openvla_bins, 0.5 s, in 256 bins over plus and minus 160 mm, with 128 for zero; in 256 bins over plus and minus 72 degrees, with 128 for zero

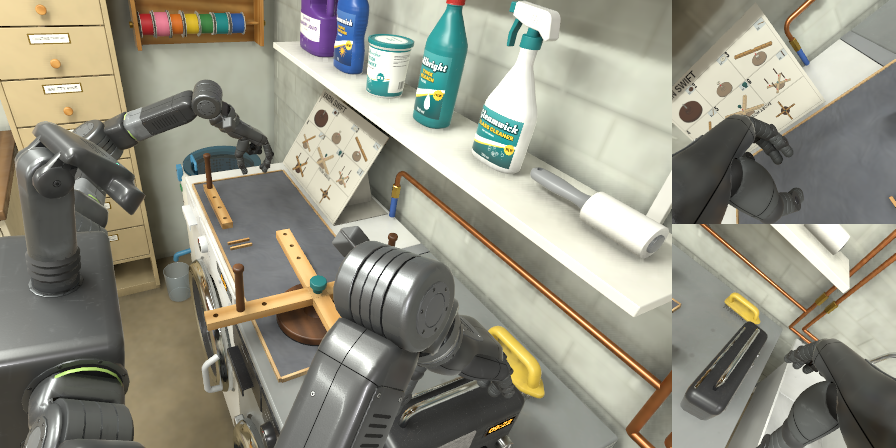R 115 184 505, -8 82 57, 89 -19 41, 96, tips 15 -12 123, 21 106 124, 4 106 125, -13 107 122, -28 104 102. L -220 -151 1208, -7 82 57, -87 22 -43, 37, tips 15 -21 124, 24 -73 126, 6 -73 125, -10 -40 66, -21 -39 60. Base. Camera 762, 8 -82 -57

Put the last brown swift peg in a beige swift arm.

128 128 128 128 128 128 255 128 128 128 128 128 128 128 128 128 128 128 128 128 128 128 55 98 181 128 123 124 99 128 128 128 128 128 128 128 128 128 128 128 128 128 128 128 128 128 128
